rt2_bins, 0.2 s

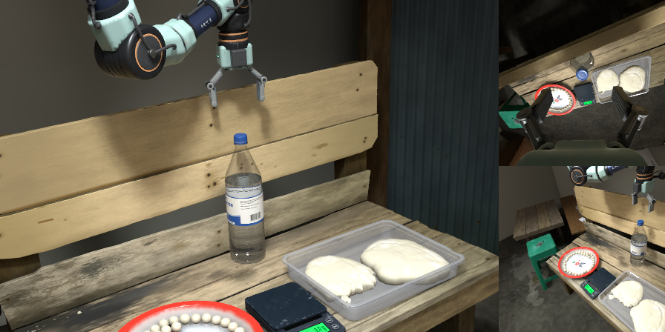R 407 145 391, 0 0 -100, 94 -33 0, 96. Camera -314 -988 742, 51 78 -35, 82 -56 -6

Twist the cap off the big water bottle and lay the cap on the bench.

0 128 127 119 127 128 128 0
